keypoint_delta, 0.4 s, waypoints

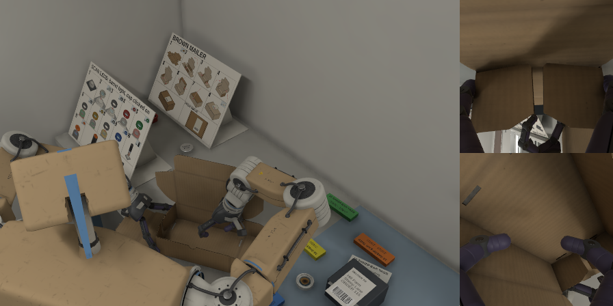R -45 1133 965, -34 93 12, -84 -24 -49, 54, tips 0 -36 130, 0 35 131. L -191 1161 999, 68 69 -24, 32 0 95, 126, tips 0 84 141, 0 -78 143. Base. Camera 1983, 0 65 76, 100 0 0

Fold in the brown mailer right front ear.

R560464462536503478533517498t500502500i500499500 L500500500498503499497502499t500482508i500525509 B500500500
